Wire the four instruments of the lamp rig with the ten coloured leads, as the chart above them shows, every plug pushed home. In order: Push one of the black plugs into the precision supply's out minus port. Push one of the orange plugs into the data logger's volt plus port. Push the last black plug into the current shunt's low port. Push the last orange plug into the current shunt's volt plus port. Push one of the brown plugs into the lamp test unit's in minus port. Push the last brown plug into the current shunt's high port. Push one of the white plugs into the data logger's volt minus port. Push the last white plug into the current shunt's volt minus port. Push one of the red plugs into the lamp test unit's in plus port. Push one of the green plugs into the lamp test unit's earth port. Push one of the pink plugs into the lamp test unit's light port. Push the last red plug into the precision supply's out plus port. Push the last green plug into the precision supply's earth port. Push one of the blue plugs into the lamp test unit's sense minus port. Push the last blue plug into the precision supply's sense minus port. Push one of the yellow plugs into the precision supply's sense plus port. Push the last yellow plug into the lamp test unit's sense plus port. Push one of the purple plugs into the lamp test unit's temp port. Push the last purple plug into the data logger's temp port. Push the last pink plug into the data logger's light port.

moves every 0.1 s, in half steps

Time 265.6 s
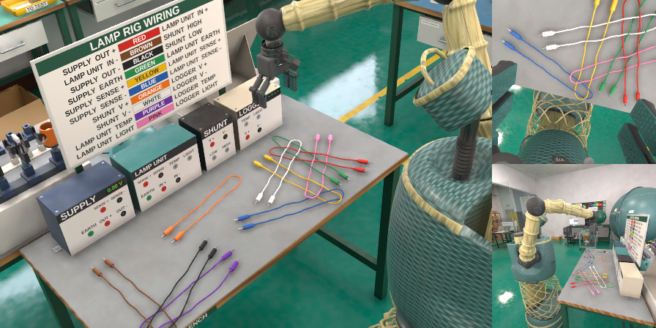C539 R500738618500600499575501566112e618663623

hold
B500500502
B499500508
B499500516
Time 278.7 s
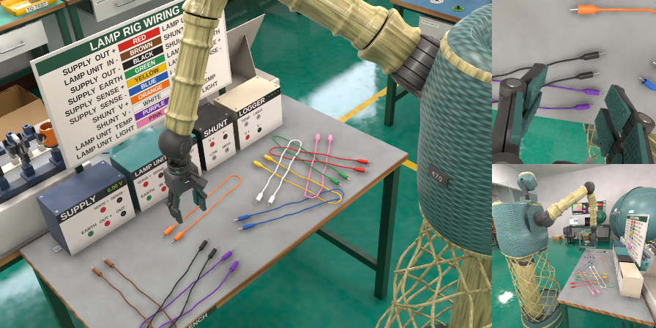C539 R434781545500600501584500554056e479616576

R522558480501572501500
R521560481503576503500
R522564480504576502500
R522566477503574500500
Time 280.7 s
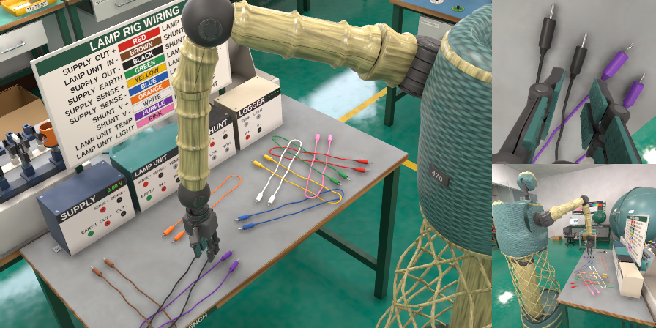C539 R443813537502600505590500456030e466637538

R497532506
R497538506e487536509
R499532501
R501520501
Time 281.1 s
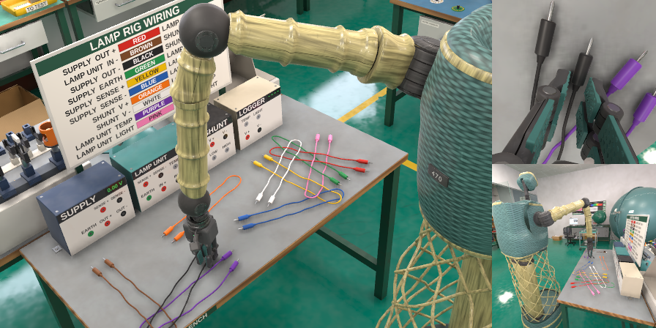C539 R443820538503600505590500456020e464644539

R503512500
hold
hold
R500500500500500500481
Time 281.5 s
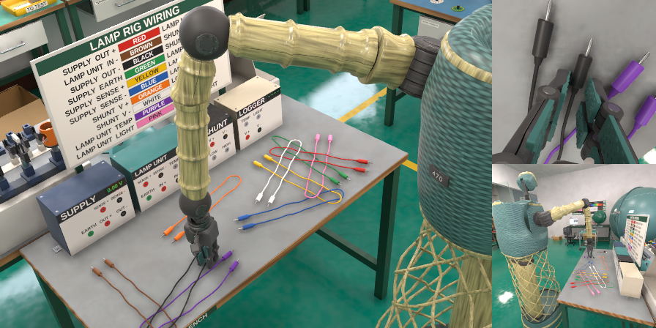C539 R443821538502600505590500456020e463645538

R500500500
hold
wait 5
R501500499
hold
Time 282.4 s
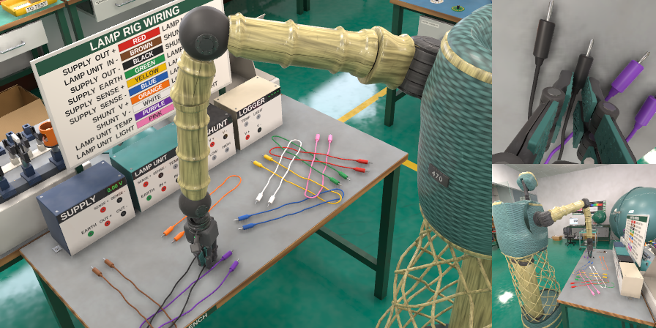C539 R443821538502600505590500456013e463645538

hold
R496482501500496500500
R486464505500490500500
R463460515500476500500
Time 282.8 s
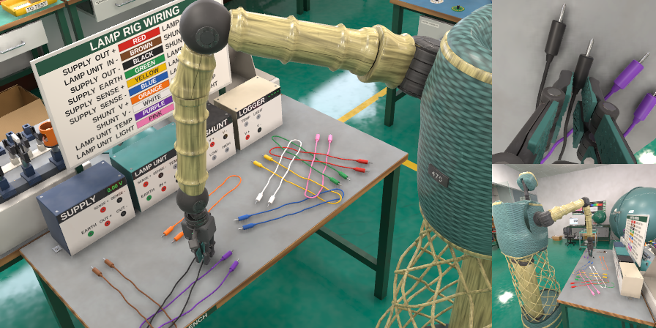C539 R441816539502600505592500461013e464642540

R442470526500460500500
R425480537500448500500
R418486543500440500500
R419488545500438500500e499518599
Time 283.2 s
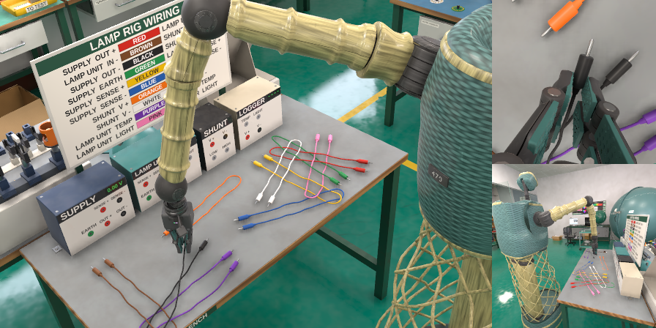C539 R424812547500600505600500501013e464641555

R420486546501436501500e500526600
R420486546501436501500
R420488546500438500500
R419494545500440500500
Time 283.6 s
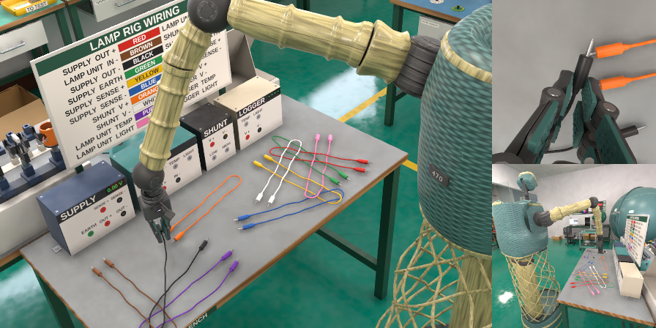C539 R407810557498600505589499546013e465648577

R422498545501446501500
R432506541501460501500
R446512536501476501500e500550538
R465514527500490503500e500536524
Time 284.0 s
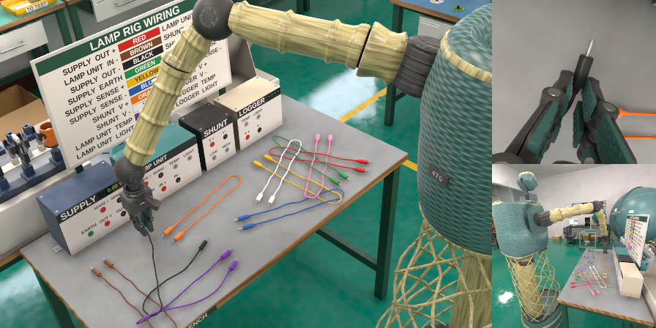C539 R393811566497600505574499567013e465659589

R481512518
R493506507
R497500500500500500500
hold
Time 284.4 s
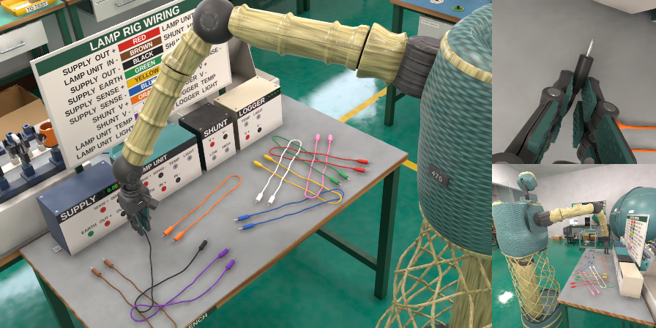C539 R391813568496600504574500568013e465662590

R502498496
hold
hold
hold
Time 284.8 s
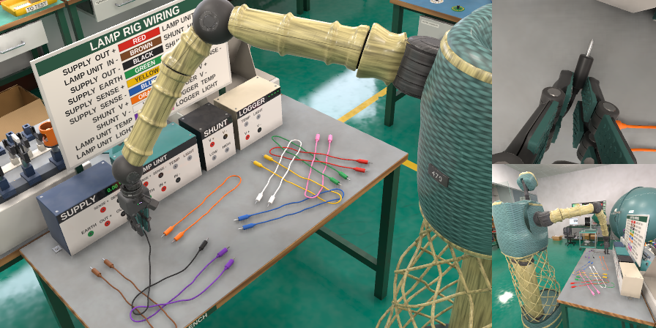C539 R391813568496600504574500568013e465662590

R488498514
R473498527
R475500529500498500500
R479500522
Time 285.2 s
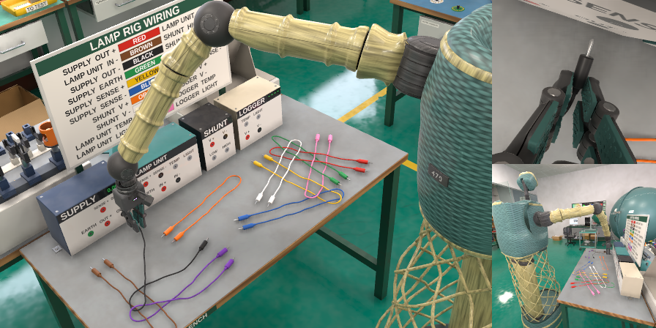C539 R386813573496600504573500568013e465665592

R485498516
R490496512
R494496508
R498498504
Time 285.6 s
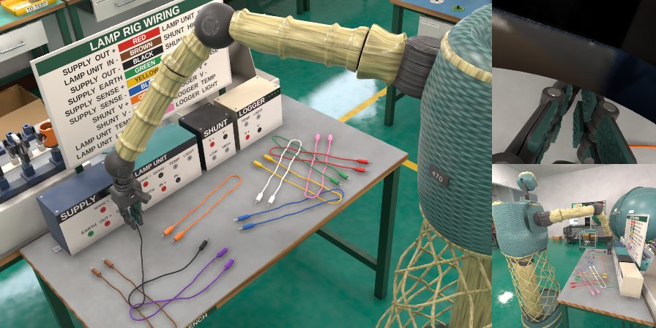C539 R384813575496600504573500568013e465667593

hold
hold
R494498508
R487498515
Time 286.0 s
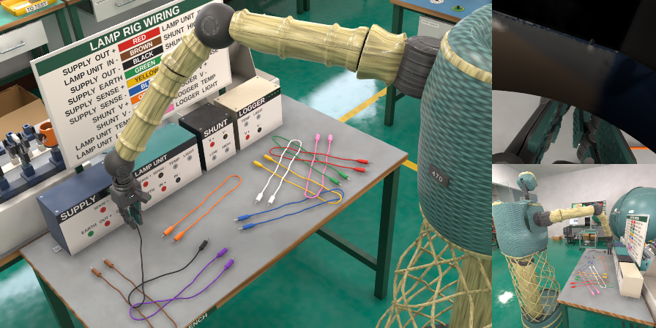C539 R383813576496600504573500569013e465667593

R484498518501502501500
R487498515
Re500508506
hold
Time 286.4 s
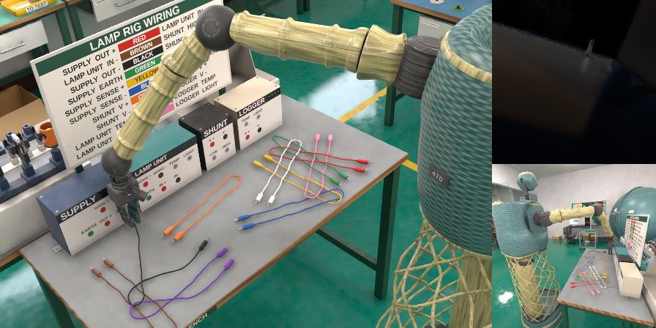C539 R382813577497600504573500568013e466669594

R498500504
hold
R500498503
hold
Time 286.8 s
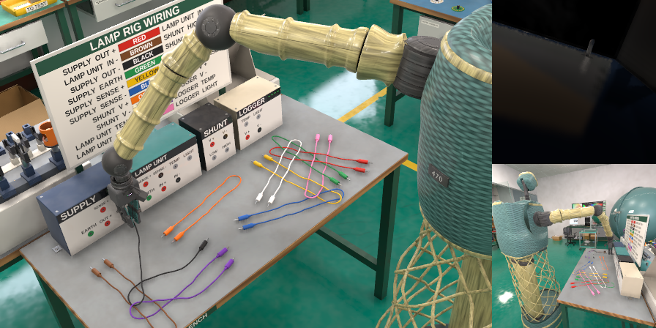C539 R382813577496600504573500568013e466669595

hold
R501498501
R503498500
R503498497
hold
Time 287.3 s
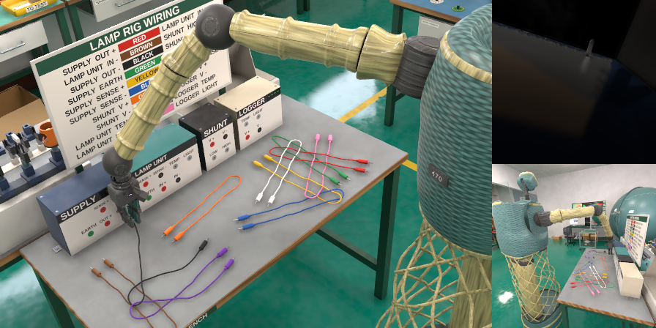C539 R382813577496600504573500568013e466668594

R503498497
R503498497500500500500
hold
hold
R503498497500500500511
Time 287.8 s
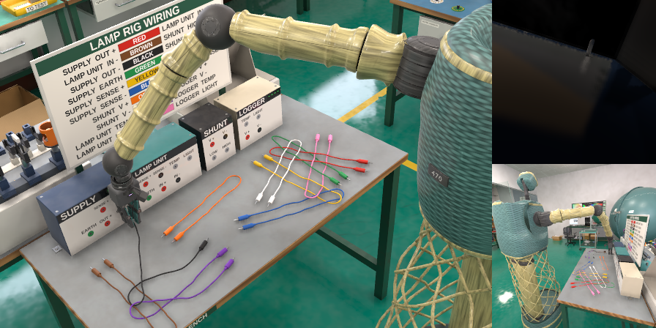C539 R382813577495600504573500568013e466668594

hold
hold
hold
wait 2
R506478497
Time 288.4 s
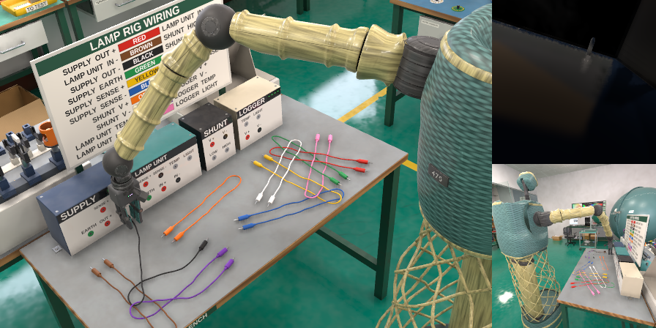C539 R382813577496600504573500568024e466668594

R514460498500494500500
R527454494500474500500
R541466495501454499506
R550484489501438499500e524474543
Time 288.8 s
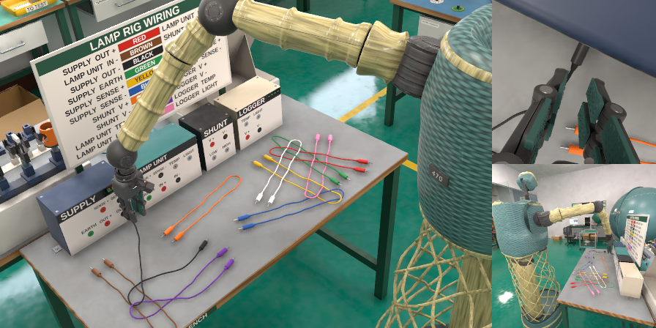C539 R388805576495600504559500580025e469660599

R556500490500430497500e523490549
R558508493500428497500e523498549
R556506492499428499500
R554506491499428499500
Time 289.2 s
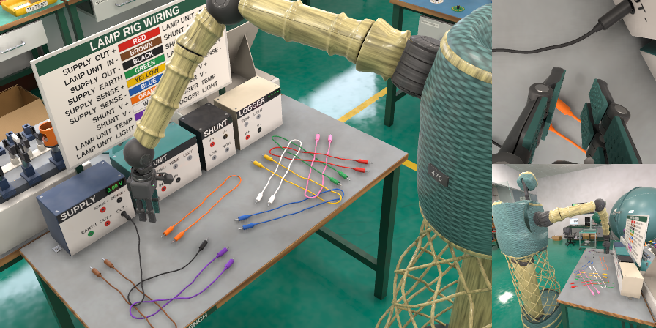C539 R399806574494600501510500600030e474658609

R553504492499428499500
R557506494501428499500e524506543
R557506494501428499500e525508545
R557506491500430497500e522510539
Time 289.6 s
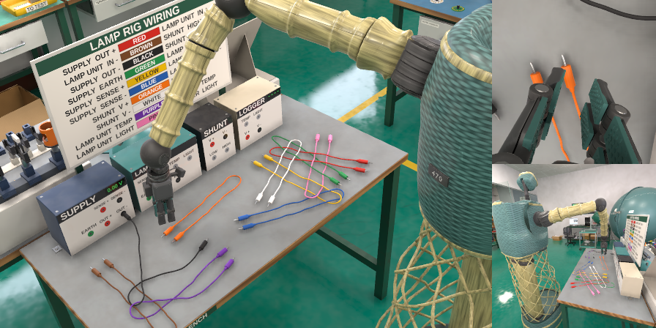C539 R411807573495600498457499590030e479658618

R558508493500434497500
R551512494500444500500
R538514495500458500500
R524518497499476499500
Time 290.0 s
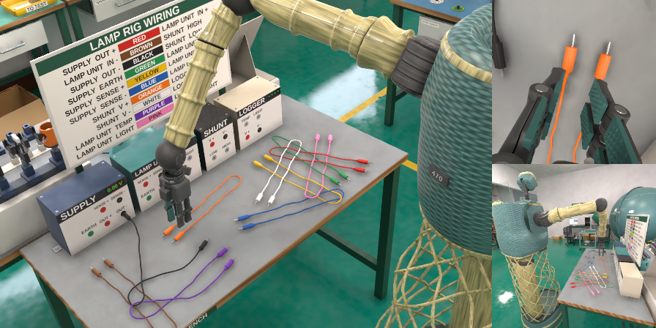C539 R422810572496600496424499565030e482659623

R514520498
R506514497
hold
hold
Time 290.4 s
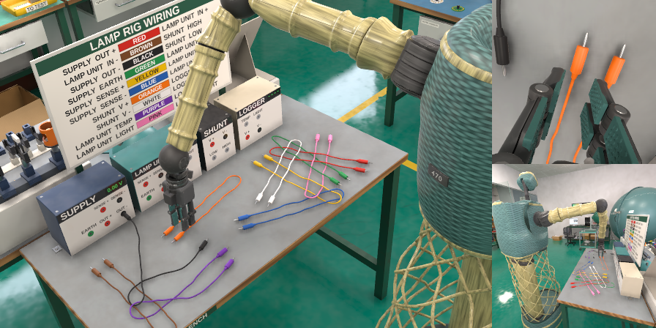C539 R423813571497600495421500562030e481661623

hold
hold
R500514494503498500500e493510493
R503528492e486518485
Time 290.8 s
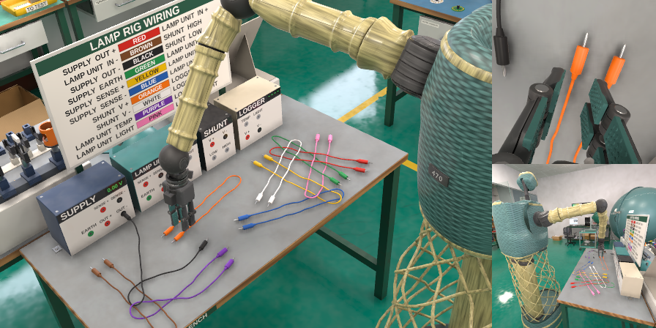C539 R423814571497600496421500561030e481662622

R502532493500498500500e484514480
R500524497e488510484
R500516500e493512493
R501510501e496508496
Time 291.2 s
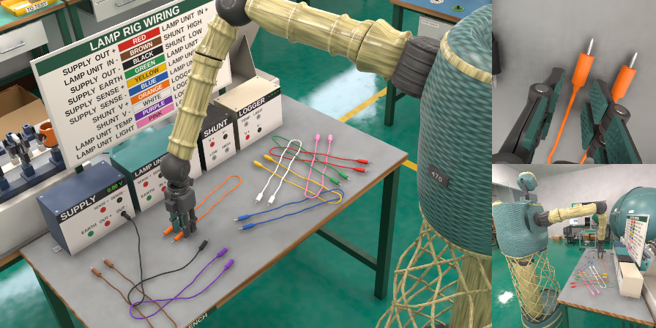C539 R423820570497600496421500561030e478665619

R500504497e497504497
Re500500500
hold
R503498500500500500470
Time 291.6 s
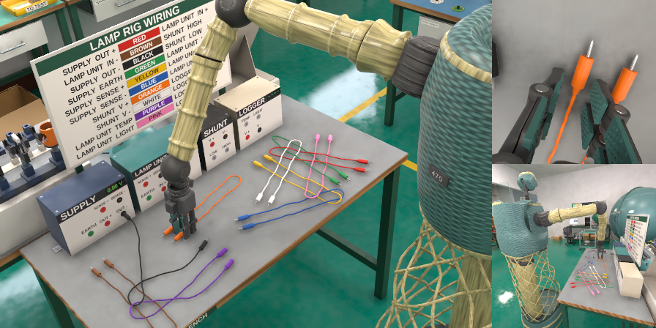C539 R423820570497600496421500561030e478665618

hold
R501500501
hold
hold
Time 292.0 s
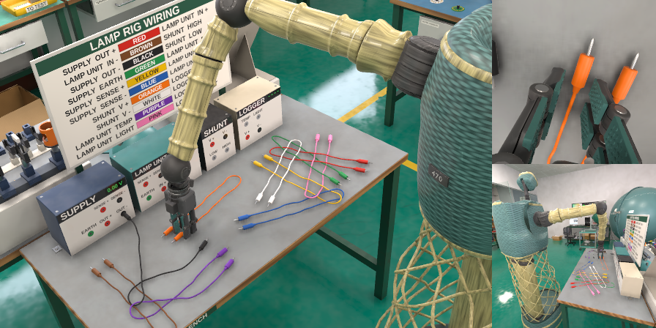C539 R423821570497600496421500561030e478665619

hold
hold
hold
hold
hold
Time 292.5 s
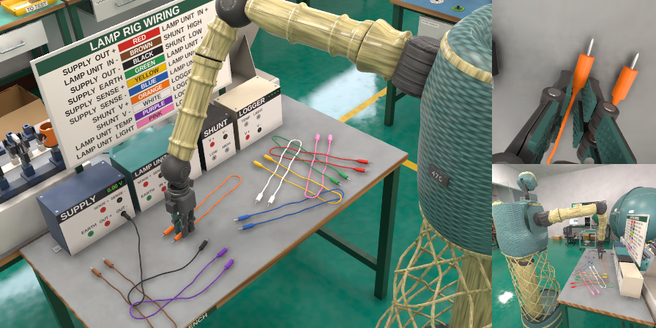C539 R423821570497600496421500561013e478665619

R510480507500502500500
R519464521500508500500
R535460541501524501500e540470550
R551466559500538500500e551474562
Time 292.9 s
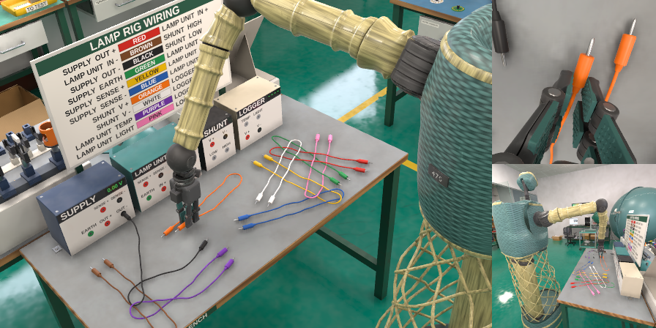C539 R429814577496600497429499570013e483661625

R562476573500544500500e559474568
R567484579501548499500e548462546
R571488586501552499500e540450529
R574488592501554499500
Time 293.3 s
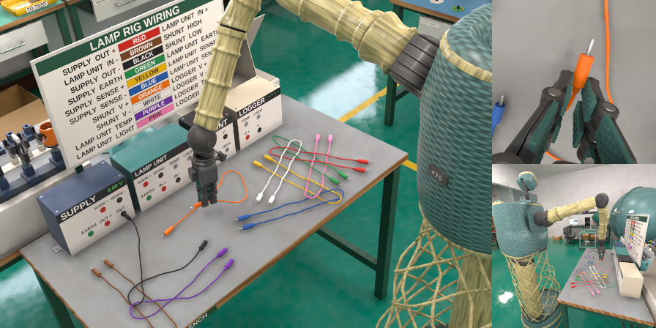C539 R443811594495600497458500591013e494653636

R578490594501558499500
R578490594501560499500e538452517
R575492594501558499500e529454508
R574494592503558500500e524456502
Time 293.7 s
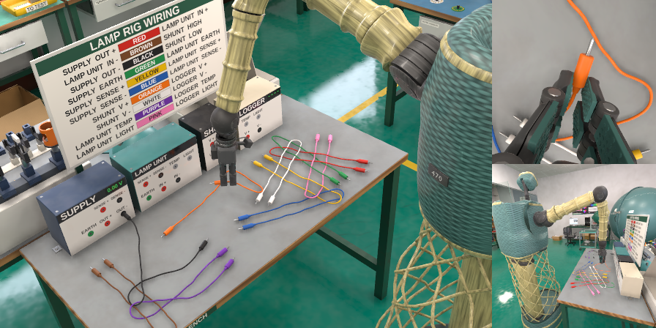C539 R459810614494600499500501600013e503643641

R573496594503558500500
R574496595501558499500
R574498595500556500500e515474502
R574500595500554500500e517480506
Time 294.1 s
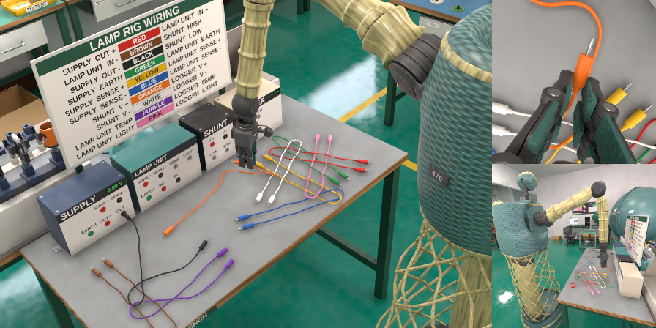C539 R475809635495600502542501591013e507635641

R573502594501552499500e517488509
R568502589501550499500
R555504580503542500500e516504515
R540506570501530501500e519508518
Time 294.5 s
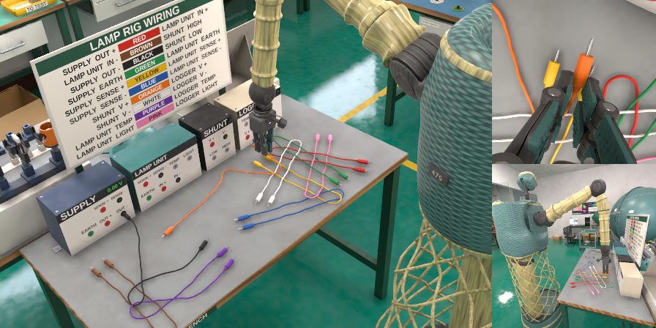C539 R488811654496600504570500572013e511634644

R521508549501518499500e522514524
R509510533e523516525
R501506516e509512513
Re504508507
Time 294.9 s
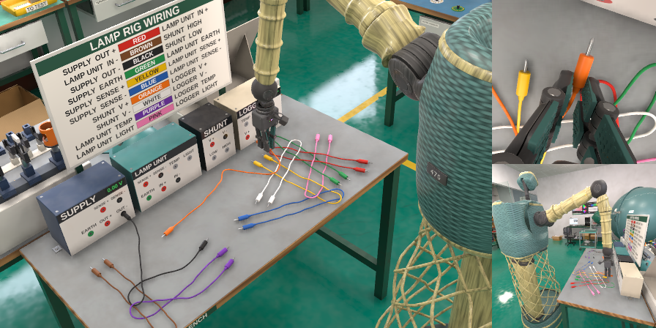C539 R489813660497600504574500568013e515636648

R502496496
R505496493501500501500
hold
hold
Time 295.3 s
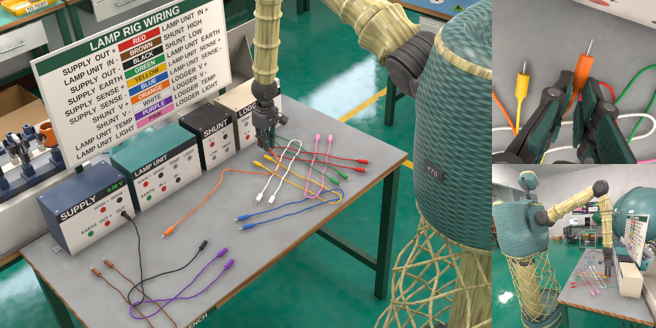C539 R490813661497600504574500568013e512634645

hold
R502496490
R502496493
hold
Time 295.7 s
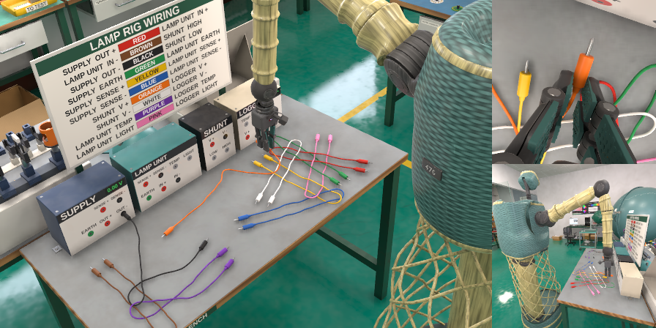C539 R489813660497600504574500568013e510633642

hold
hold
R504500496
hold
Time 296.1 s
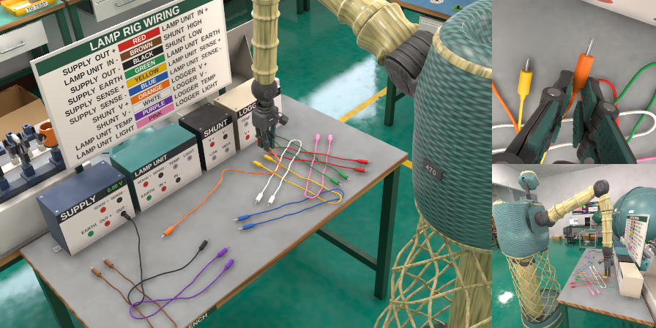C539 R490812660497600504574500568013e510633642

hold
hold
hold
hold
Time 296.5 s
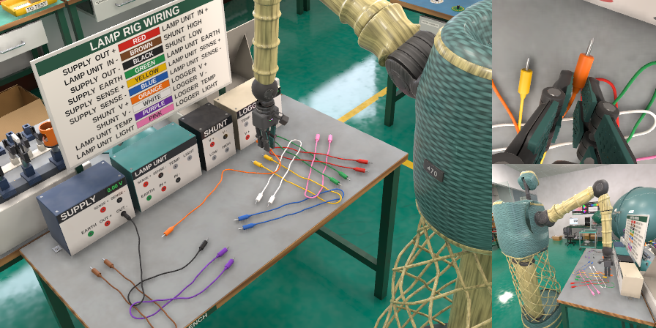C539 R490812660496600504574500568013e510633643

hold
hold
hold
R500502500
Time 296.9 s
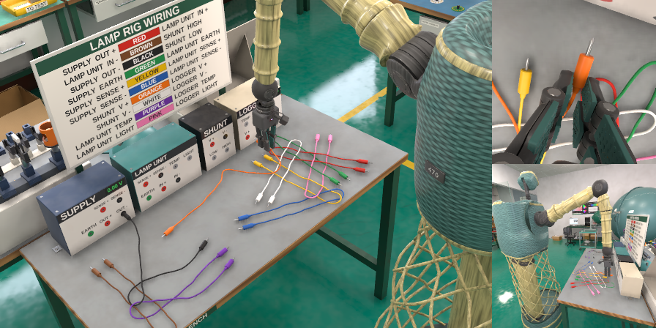C539 R490812660496600504574500568013e512634644

hold
hold
hold
hold
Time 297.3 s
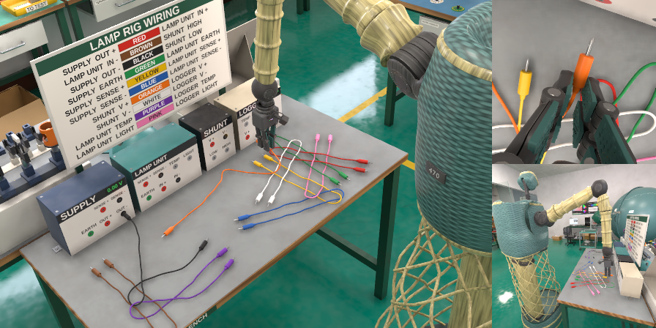C539 R490812660496600504574500568013e513635645

hold
hold
hold
hold
hold
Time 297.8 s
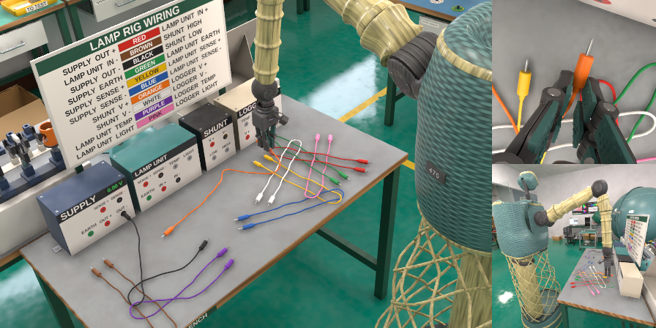C539 R490812660496600504574500568013e513635646

hold
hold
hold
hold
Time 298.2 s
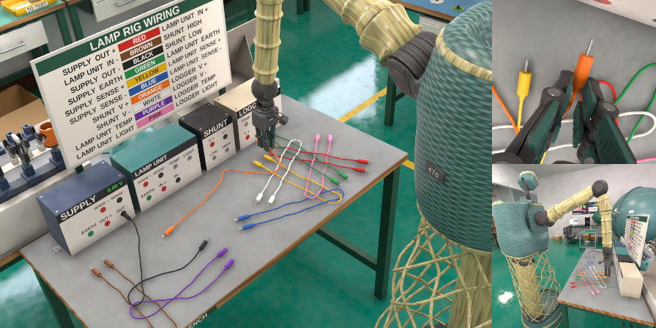C539 R490813660496600504574500568013e512635645

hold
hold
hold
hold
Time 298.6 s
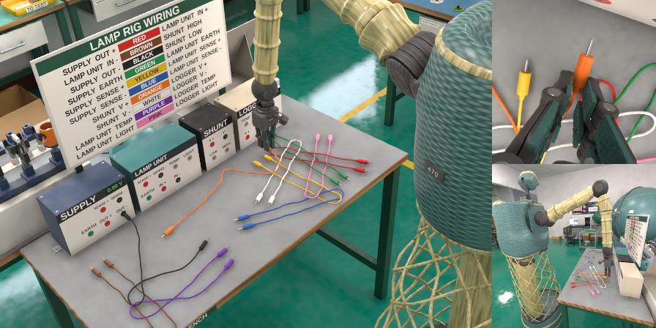C539 R490813660496600504574500568013e512634644

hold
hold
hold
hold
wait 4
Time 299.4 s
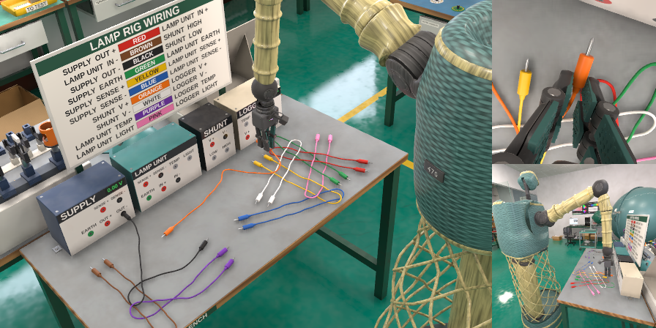C539 R490812660496600504574500568013e511634644

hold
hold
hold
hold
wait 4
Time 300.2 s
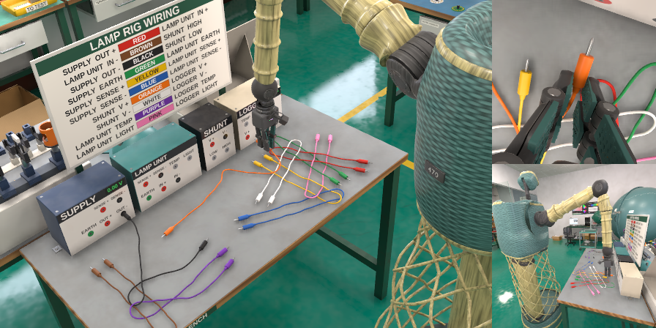C539 R490812660496600504574500568013e512634645

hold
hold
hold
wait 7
R490506507
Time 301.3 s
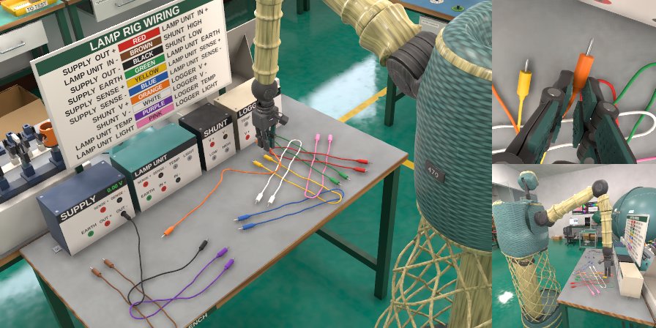C539 R489812660496600504574500568013e512634645

R477508516e549536553
R475508517e542540548
R480504516e528532534
R485502514e522528526
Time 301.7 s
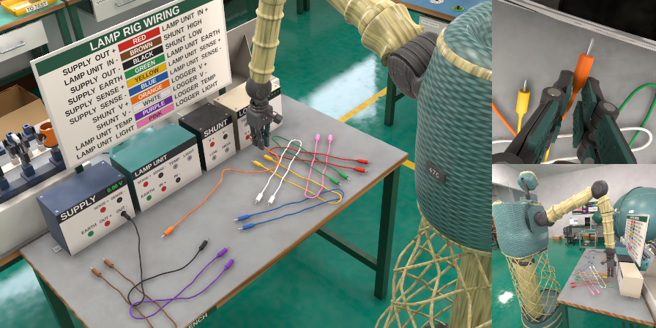C539 R484814664496600504574500568013e517638650

R490500512e519524523
R495500507e515522519
Re513520518
hold
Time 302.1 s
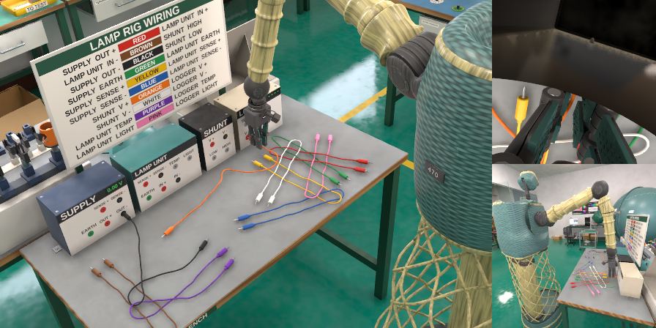C539 R483814666496600504573500568013e518638650

hold
R493498507e519524523
R487498515e519532526
R485498516e516530523
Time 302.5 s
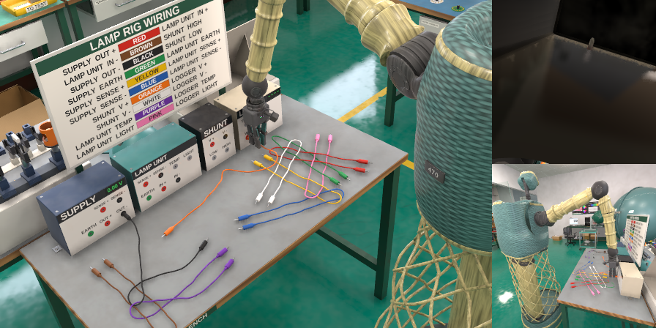C539 R482814667497600503573500568013e519639652

R488500514501502501500e509524516
R488500514e500522508
R490500512e494516503
R494502508e490510498
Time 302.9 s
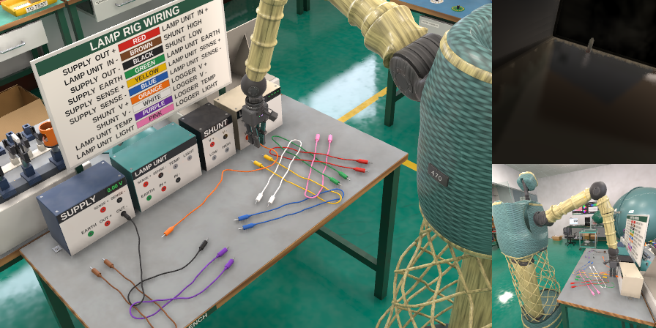C539 R481813667497600503574500568013e520641653

R495502507e486506494
hold
R494502505
hold
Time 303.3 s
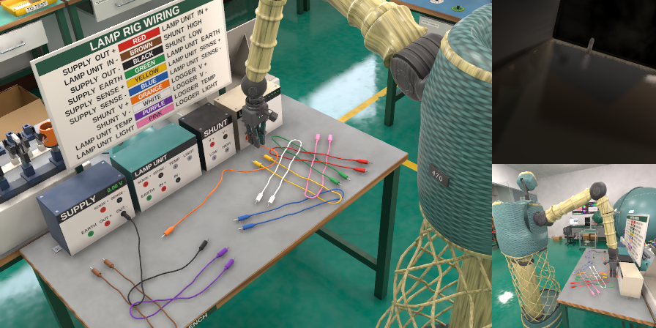C539 R481814667497600504574500567013e518641652

hold
R500500500
R504500496
hold
hold
